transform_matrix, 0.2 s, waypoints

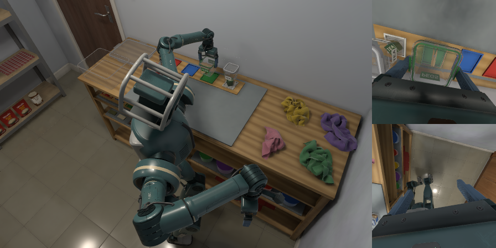R 384 -289 368, 0 0 -100, 0 -100 0, 110. L 157 728 158, 0 0 -100, -91 42 0, 105. Base. Camera 304 -641 1254, -16 61 -78, 99 14 -9
right matrix: 1.000 0.000 0.000 0.384 0.000 -1.000 0.001 -0.289 0.000 -0.001 -1.000 0.368; gripper: 0.110
left matrix: -0.415 -0.910 0.003 0.157 -0.910 0.415 -0.003 0.728 0.002 -0.004 -1.000 0.158; gripper: 0.105
base: 0.000 0.000 0.000

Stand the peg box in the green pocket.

right matrix: 1.000 0.000 0.000 0.384 0.000 -1.000 0.000 -0.289 0.000 0.000 -1.000 0.368
left matrix: -0.402 -0.915 0.001 0.154 -0.915 0.402 0.001 0.730 -0.001 -0.001 -1.000 0.129; gripper: 0.095
base: 0.000 0.000 -0.001
